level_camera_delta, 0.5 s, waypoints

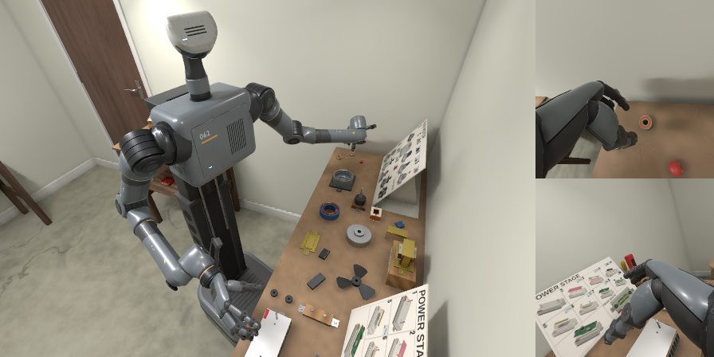R -80 687 333, 91 39 -15, -6 -22 -97, 96, tips 17 -13 122, 29 106 123, 6 107 125, -18 107 121. L 403 829 1293, 9 100 1, 25 -1 -97, 27, tips 17 -16 123, 26 -76 125, 6 -44 75, -13 -41 67. Base. Camera 897, -5 62 78, 100 7 0

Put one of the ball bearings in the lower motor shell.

R500500500i500500500r500500500 L517556506500500499501t500500500i500500500m500500501r500500500 B500500500
